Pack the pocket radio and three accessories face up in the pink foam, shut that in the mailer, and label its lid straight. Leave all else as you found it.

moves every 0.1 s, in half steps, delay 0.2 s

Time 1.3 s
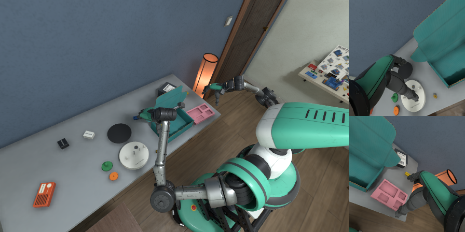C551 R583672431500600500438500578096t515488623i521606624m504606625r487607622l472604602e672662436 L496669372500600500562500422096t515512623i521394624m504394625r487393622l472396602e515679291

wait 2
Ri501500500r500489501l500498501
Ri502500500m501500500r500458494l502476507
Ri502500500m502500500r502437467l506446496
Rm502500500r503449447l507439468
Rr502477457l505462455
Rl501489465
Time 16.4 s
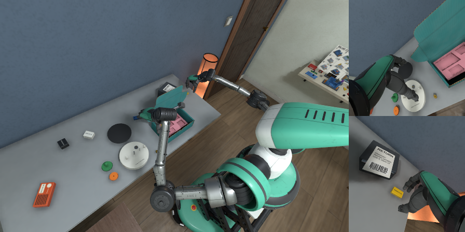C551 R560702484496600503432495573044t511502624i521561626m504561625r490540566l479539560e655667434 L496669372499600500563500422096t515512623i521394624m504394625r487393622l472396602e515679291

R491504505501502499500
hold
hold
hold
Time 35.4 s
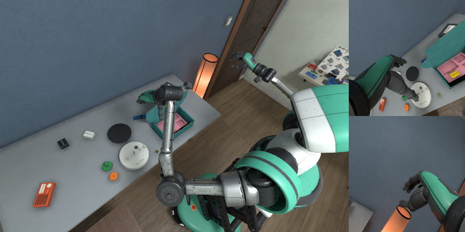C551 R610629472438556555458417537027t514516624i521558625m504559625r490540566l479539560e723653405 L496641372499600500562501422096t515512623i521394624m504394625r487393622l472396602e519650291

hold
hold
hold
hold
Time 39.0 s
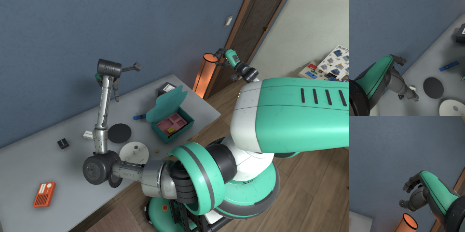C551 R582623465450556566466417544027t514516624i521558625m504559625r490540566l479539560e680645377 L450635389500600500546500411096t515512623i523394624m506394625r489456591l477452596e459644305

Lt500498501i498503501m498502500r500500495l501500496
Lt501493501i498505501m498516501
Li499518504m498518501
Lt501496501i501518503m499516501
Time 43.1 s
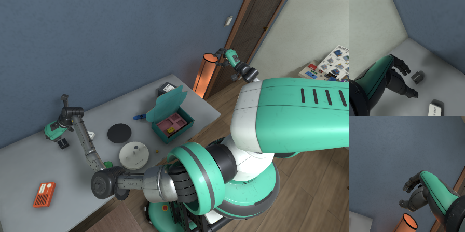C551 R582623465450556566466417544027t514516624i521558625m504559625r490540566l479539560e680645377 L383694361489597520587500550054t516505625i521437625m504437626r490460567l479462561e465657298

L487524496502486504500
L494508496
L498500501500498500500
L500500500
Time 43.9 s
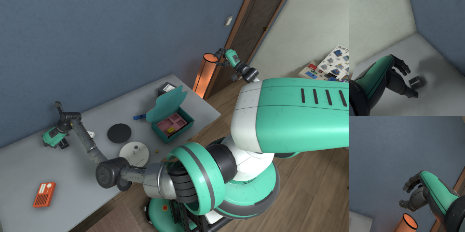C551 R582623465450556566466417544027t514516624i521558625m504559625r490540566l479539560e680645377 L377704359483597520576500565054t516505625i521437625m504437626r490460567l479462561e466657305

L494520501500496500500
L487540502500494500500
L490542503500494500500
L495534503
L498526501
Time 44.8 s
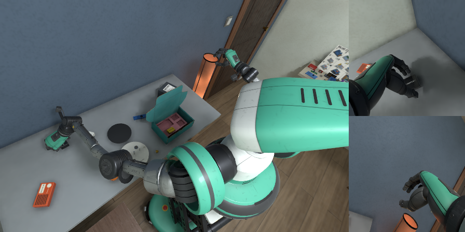C551 R582623465450556566466417545027t514516624i521558625m504559625r490540566l479539560e680645377 L375715360483597519574500567054t516505625i521437625m504437626r490460567l479462561e467655312

hold
hold
L500498500
Lt500501499i500502500m499502500
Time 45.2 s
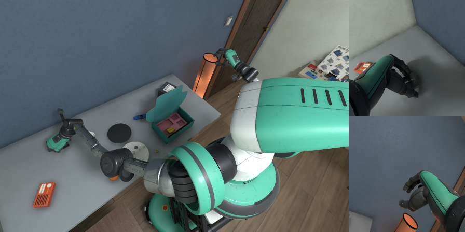C551 R582623465450556566466417545027t514516624i521558625m504559625r490540566l479539560e680645377 L375719359483597519574500567054t516505625i521437625m504437626r490460567l479462561e468655314

Lt500500499i500503500m500505498
Lt500499500
Lt501495500i500504499m500505498
Lt501494500i500504499m500504498
Lt501494500i500504499m500504498
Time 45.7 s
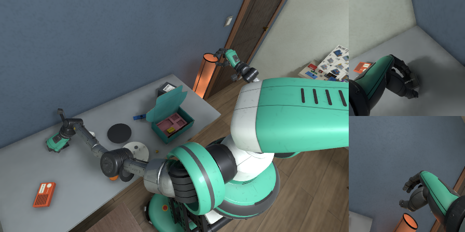C551 R582623465450556566466417544027t514516624i521558625m504559625r490540566l479539560e680645377 L375718359483597519574500567050t517505624i521439625m504441624r490460567l479462561e468655314

Lt501493500i500503499m500504498
Lt501493500i500503499
Lt500493500i500503499m500503499
Lt499492501m501503500
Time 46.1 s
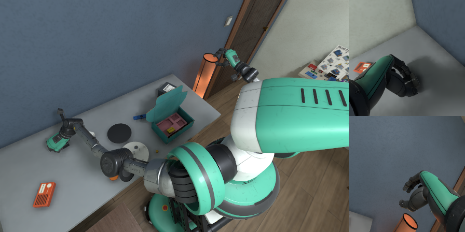C551 R582623465450556566466417544027t514516624i521558625m504559625r490540566l479539560e680645377 L375718359483597519574500567038t518497624i521444624m504445622r490460567l479462561e468655314

Lt498494501i500502500m501502500
Lt498496501m501503500
Li499503500m500504499
Lt498495501i499504499m500504498
hold
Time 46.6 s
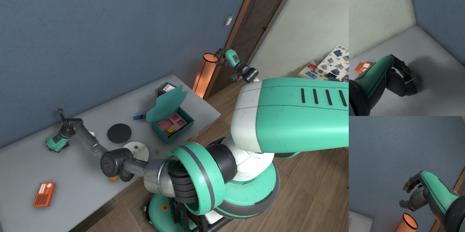C551 R582623465450556566466417544027t514516624i521558625m504559625r490540566l479539560e680645377 L375718359483597519574500567037t518497625i522444624m505445623r490460567l479462561e468655314

hold
L498502501
hold
hold
hold
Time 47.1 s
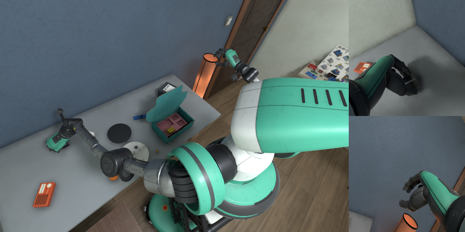C551 R582623465450556566466417544027t514516624i521558625m504559625r490540566l479539560e680645377 L375718359483597519574500567037t517498625i521446624m505447623r490460567l479462561e468654314

L499480498
L500460496499502503500
L507452483495510507500
L519458468488518513500
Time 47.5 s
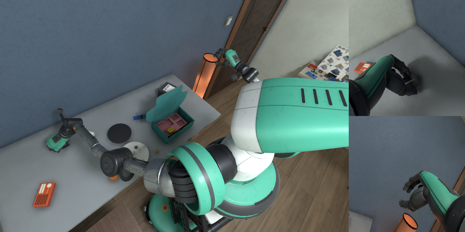C551 R582623465450556566466417545027t514516624i521558625m504559625r490540566l479539560e680645377 L375717359483597519574500567037t517498625i521446624m505446623r490460567l479462561e468655314

L535464462486524516500e496528394
L547468465486528516500
L567468473487530514500
L582466481488532513500
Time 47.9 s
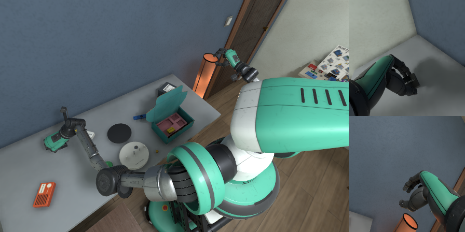C551 R582623465450556566466417544027t514516624i521558625m504559625r490540566l479539560e680645377 L379708354476596514581511558037t517498625i521446624m505446623r490460567l479462561e467661296

L594466490490532512500
L600468498492530511500
L604470506495526507500e502478443
L602472511496524505500e499478458
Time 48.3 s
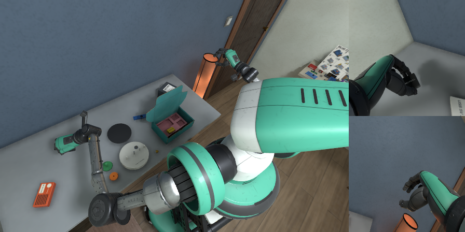C551 R582623465450556566466417544027t514516624i521558625m504559625r490540566l479539560e680645377 L396700350469594512590525536037t517498625i521446624m505446623r490460567l479462561e468661274

L602474515496524502500e501486470
L602478520498522501500e503494483
L601478523498522501500e504500494
L600480525497522499500e504506503
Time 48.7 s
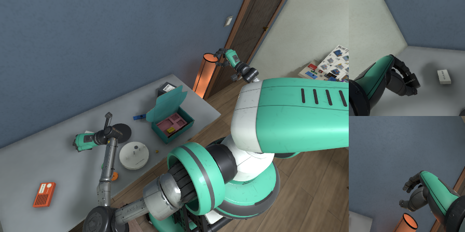C551 R582623465450556566466417545027t514516624i521558625m504559625r490540566l479539560e680645377 L418694352467593515594530518037t517498625i521446624m505446623r490460567l479462561e468657264

L600482530496520497500e505516513
L600482532498520496500e507522523
L600484534498520496500e510528529
L600486534498520496500
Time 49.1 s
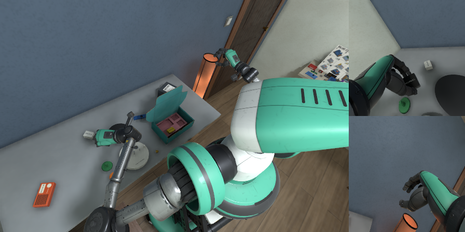C551 R582623465450556566466417544027t514516624i521558625m504559625r490540566l479539560e680645377 L440690358469593518595531502037t517498625i521446624m505446623r490460567l479462561e469658264

L600488537499520494500
L598490538499520494500
L597492540497520495500
L595494541496520493500e524534564
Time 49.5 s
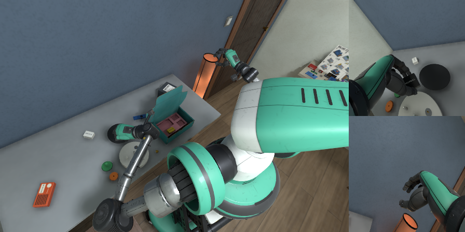C551 R582623465450556566466417544027t514516624i521558625m504559625r490540566l479539560e680645377 L462687365475594521595528488037t517498625i521446624m505446623r490460567l479462561e472665272

L594496544495520491500e527532567
L595498546495520491500e534530568
L593500547495520489500e537526569
L592504548495520489500e539522568
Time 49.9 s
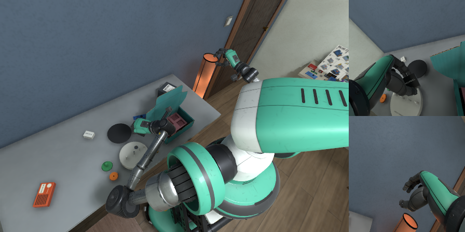C551 R582623465450556566466417545027t514516624i521558625m504559625r490540566l479539560e680645377 L484686375483596522593523473037t517498625i521446624m505446623r490460567l479462561e478673286

L592508549495520489500e543520566
L590510553494520488500e545514562
L586514555493522486500e546510560
L585518558491524487500e544506556
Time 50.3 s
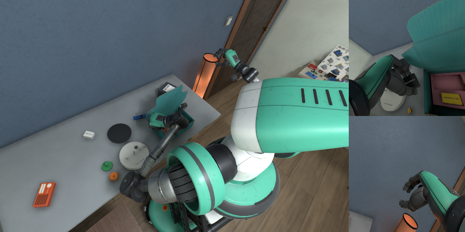C551 R582623465450556566466417545027t514516624i521558625m504559625r490540566l479539560e680645377 L504687385492598519590515459037t517498625i521446624m505446623r490460567l479462561e487679301

L582526559488524486500e546504555
L577530564487524484500e544498552
L572540567486526482500
L563544567485526483500
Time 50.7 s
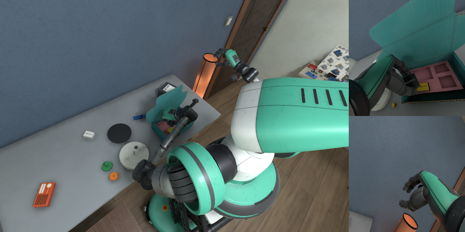C551 R582623465450556566466417545027t514516624i521558625m504559625r490540566l479539560e680645377 L523692398505599512582503443037t517498625i521446624m505446623r490460567l479462561e497680314

L550548562486524485500
L536546553486522487500
L522534534490516489500
L509518518496508493500
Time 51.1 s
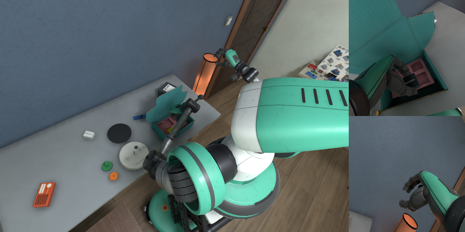C551 R582623465450556566466417545027t514516624i521558625m504559625r490540566l479539560e680645377 L538701412517599498570486430037t517498625i521446624m505446623r490460567l479462561e506678325

L502508508
hold
hold
L498500501500500500500
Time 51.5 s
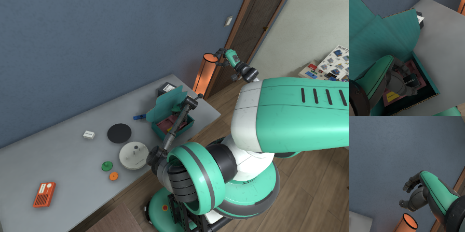C551 R582623465450556566466417545027t514516624i521558625m504559625r490540566l479539560e680645377 L541706417522597491563479425037t517498625i521446624m505446623r490460567l479462561e509676328

hold
hold
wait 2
L501498497
hold
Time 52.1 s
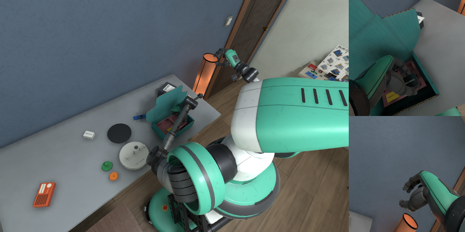C551 R582623465450556566466417544027t514516624i521558625m504559625r490540566l479539560e680645377 L541706417522597491563479425037t517498625i521446624m505446623r490460567l479462561e509676328

hold
hold
L497508499
L495516498
L492520497
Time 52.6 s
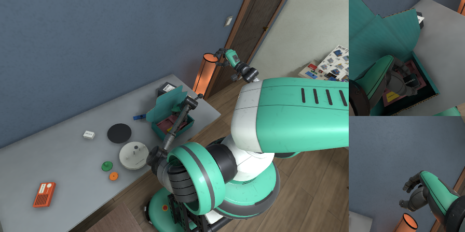C551 R582623465450556566466417544027t514516624i521558625m504559625r490540566l479539560e680645377 L541706417522597491563479425037t517498625i521446624m505446623r490460567l479462561e509676328

L493518499502502499500
L496516500
L497514499
L499510498
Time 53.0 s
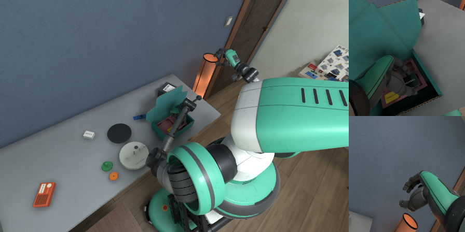C551 R582623465450556566466417544027t514516624i521558625m504559625r490540566l479539560e680645377 L540709416522597491563479425037t517498625i521446624m505446623r490460567l479462561e508677327

L500508500
L502504504
L503502505
L504498507
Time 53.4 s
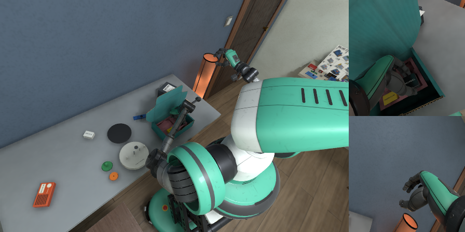C551 R582623465450556566466417544027t514516624i521558625m504559625r490540566l479539560e680645377 L540712416522597492562479425037t517498625i521446624m505446623r490460567l479462561e508678326

L503498505502500499500
L500500500511498499500
L499502494521498498500
L499502489528498497500e477518455
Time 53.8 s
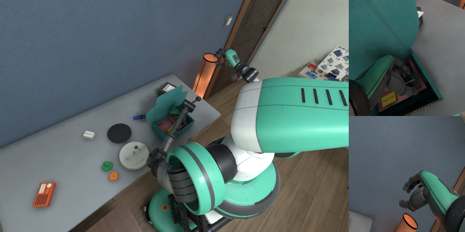C551 R582623465450556566466417545027t514516624i521558625m504559625r490540566l479539560e680645377 L540713418522597492562480425037t517498625i521446624m505446623r490460567l479462561e509678327

L501504488526498498500
L501504493518498500500
L501504497
L502506499503500501500
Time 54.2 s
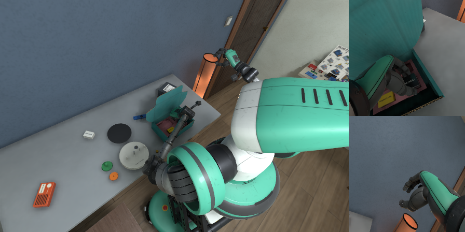C551 R582623465450556566466417544027t514516624i521558625m504559625r490540566l479539560e680645377 L540713417523597508563491423037t517498625i521446624m505446623r490460567l479462561e505681318

L502506499503500501500
L502504495503498501500
L504500491
L508498489500496500500
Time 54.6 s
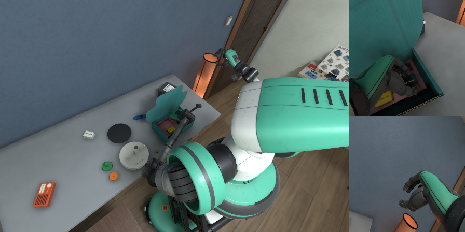C551 R582623465450556566466417545027t514516624i521558625m504559625r490540566l479539560e680645377 L540715416523596514564496423037t517498625i521446624m505446623r490460567l479462561e505682316

L508498489500496500500
L508500489500496500500
L506500490500496500500
L506498495
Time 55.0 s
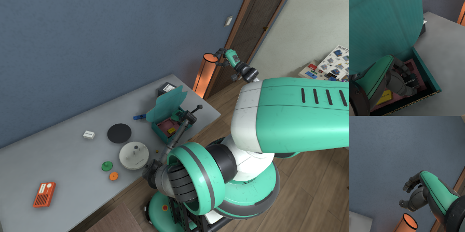C551 R582623465450556566466417544027t514516624i521558625m504559625r490540566l479539560e680645377 L542715414522596515566497425037t516498625i521446624m505446623r490460567l479462561e506683315

hold
hold
hold
Lt500499500i500498500m500498500
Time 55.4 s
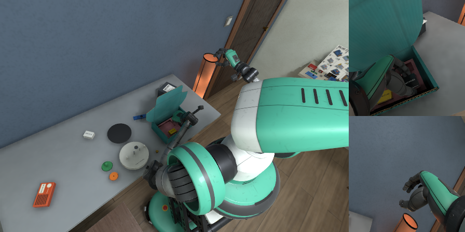C551 R582623465450556566466417544027t514516624i521558625m504559625r490540566l479539560e680645377 L543715413522596516567497426037t516498625i521446624m505446623r490460567l479462561e506683314

L499500498t500499500i499498500
Lt500499500i499498500m501498500
Lt500499500i500498500m501498500
Lm501498500
Lt500501500i501498500m500498500
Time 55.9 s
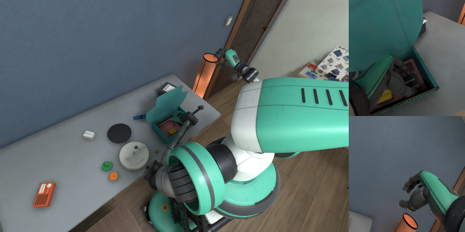C551 R582623465450556566466417544027t514516624i521558625m504559625r490540566l479539560e680645377 L543715413522596516567497426039t516498625i520443624m505443623r490460567l479462561e506683314

Lt500501500i500498500
Li500498500m499499500
Li500499500
Lt500499500m499500501
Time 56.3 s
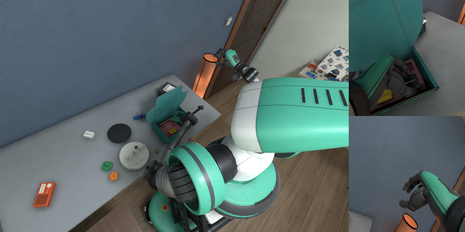C551 R582623465450556566466417544027t514516624i521558625m504559625r490540566l479539560e680645377 L543715413522596516567497426043t516498625i521441624m505441623r490460567l479462561e506683314

Li500501500
Lm499501501
L500498500i500500501m499499502
L502486499
L503468496m500498502
L504442494
L504422489498498501500m501500500e497490521
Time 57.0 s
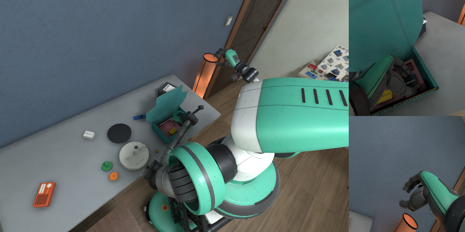C551 R582623465450556566466417544027t514516624i521558625m504559625r490540566l479539560e680645377 L543713413522596516567497426042t516498625i521440625m504441625r490460567l479462561e506683314

L496414471496496500500e493492517
L487416448493494499500e491496505
L469426435493492499500e485498492
L451436431493490499500e462492488
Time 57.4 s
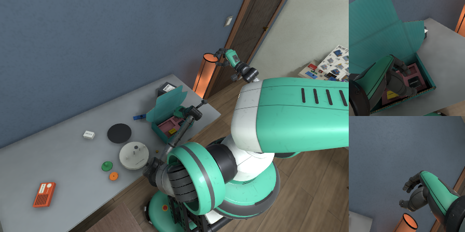C551 R582623465450556566466417544027t514516624i521558625m504559625r490540566l479539560e680645377 L543698410522596515568496427042t516498625i521441625m504440626r490460567l479462561e506682317

L435450430491488500500e442486483
L422460434492488502500e443486471
L414470441494490501500e449490457
L410478442495490503500
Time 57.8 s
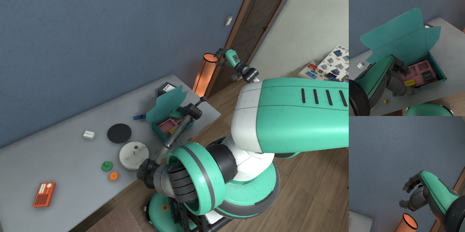C551 R582623465450556566466417544027t514516624i521558625m504559625r490540566l479539560e680645377 L536685397522597513572493431042t516498625i521441625m504440626r490460567l479462561e498681314

L405486445495490503500
L400492450495490503500
L399498452495490503500
L401500456497490504500
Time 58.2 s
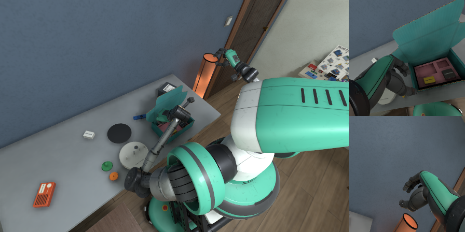C551 R582623465450556566466417544027t514516624i521558625m504559625r490540566l479539560e680645377 L515679382519598511578491438042t516498625i521441625m504440626r490460567l479462561e488679302

L400502457497490504500
L399506460497490504500e470472423
L399508460497490504500
L399510460497490504500
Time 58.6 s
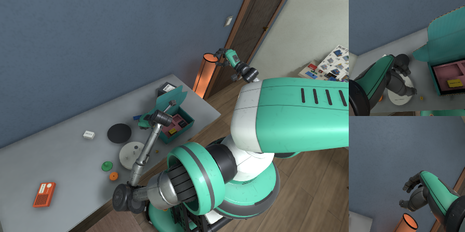C551 R582623465450556566466417544027t514516624i521558625m504559625r490540566l479539560e680645377 L493679372517598510583491444042t516498625i521441625m504440626r490460567l479462561e480675286

L399512460498490505500
L400514461498490505500
L401516460498488505500
L401516460497488504500
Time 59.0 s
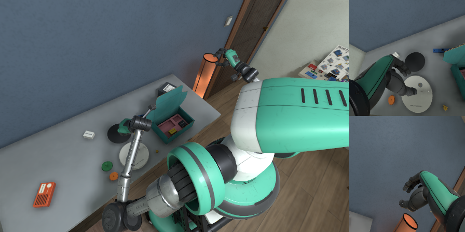C551 R582623465450556566466417544027t514516624i521558625m504559625r490540566l479539560e680645377 L471681363514599509587492451042t516498625i521441625m504440626r490460567l479462561e477669270

L401518460497488504500
L401520460498488505500
L402522458498488505500e512504485
L402522458498488505500e508502489
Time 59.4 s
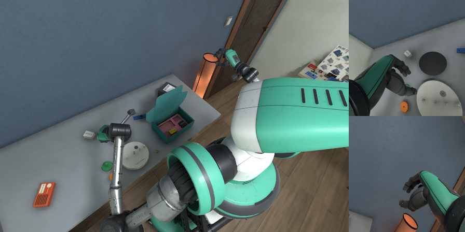C551 R582623465450556566466417544027t514516624i521558625m504559625r490540566l479539560e680645377 L449684355511599509590493458042t516498625i521441625m504440626r490460567l479462561e479667261

L404522457498488505500
L405522454496486506500
L407526453496486505500
L409526450497486504500
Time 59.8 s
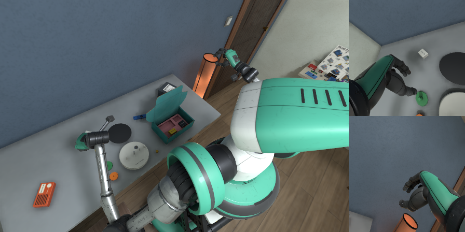C551 R582623465450556566466417544027t514516624i521558625m504559625r490540566l479539560e680645377 L427689345508599508594496466042t516498625i521441625m504440626r490460567l479462561e480667258

L410526447498484505500
L415528442496482506500
L418528436496482505500e492490497
L426528430496480505500e493488495
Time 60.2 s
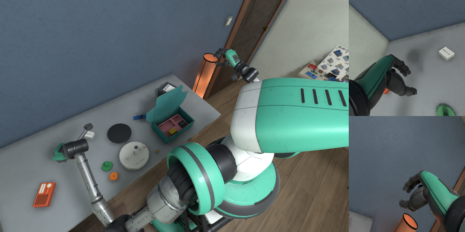C551 R582623465450556566466417544027t514516624i521558625m504559625r490540566l479539560e680645377 L407695334504600507597497476042t516498625i521441625m504440626r490460567l479462561e479666258

L439526419494476505500
L456524408493474504500
L481520402494474501500
L505516403494474501500
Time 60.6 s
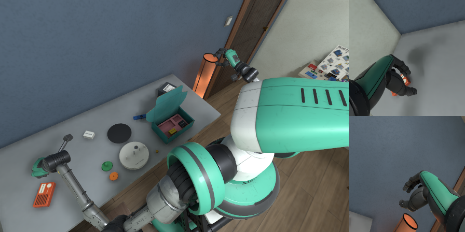C551 R581623465450556566466417544027t514516624i521558625m504559625r490540566l479539560e680645377 L391700318501600504600499492042t516498625i521441625m504440626r490460567l479462561e478664257

L509508439496484502500
L505502479498494501500
hold
hold
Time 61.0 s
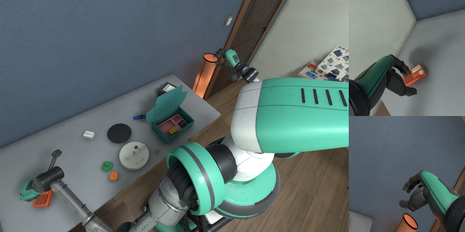C551 R582623465450556566466417544027t514516624i521558625m504559625r490540566l479539560e680645377 L389704299500600501600500508042t516498625i521441625m504440626r490460567l479462561e484666252

hold
hold
Lt502484499i500495500m500494499
Li500492501
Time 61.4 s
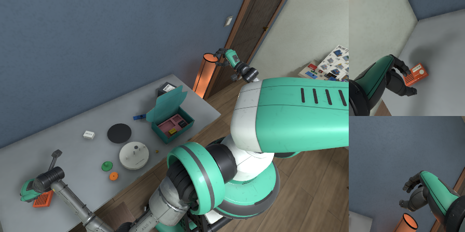C551 R581623465450556566466417545027t514516624i521558625m504559625r490540566l479539560e680645377 L389704299500600500600500509042t516498625i521441625m504440626r490460567l479462561e484666252

Li499488502m500489503
Lt500496500i499488502m500488503
Li500488501m500488503
Li500488500m500489501
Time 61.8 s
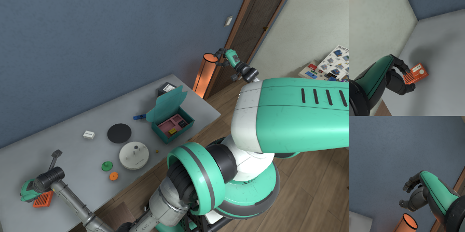C551 R582623465450556566466417544027t514516624i521558625m504559625r490540566l479539560e680645377 L389704299500600500600500509034t518484625i521435626m504435625r490460567l479462561e484666252

Li501488500m500490501
Li500488500m500490500
Li500491500m500491500
Li500492499m500491499
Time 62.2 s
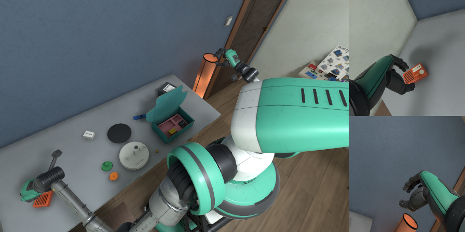C551 R582623465450556566466417544027t514516624i521558625m504559625r490540566l479539560e680645377 L389704299500600500600500509050t517482625i520417627m504418629r490460567l479462561e484666252

Li500493499m500491499
Li500494499m500492498
Lm500493498
Li500496500m500492498
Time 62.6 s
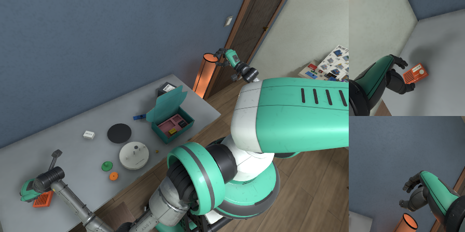C551 R582623465450556566466417544027t514516624i521558625m504559625r490540566l479539560e680645377 L389704299500600500600500509061t517482625i520405627m504407628r490460567l479462561e484666252

hold
Li501496499
hold
hold
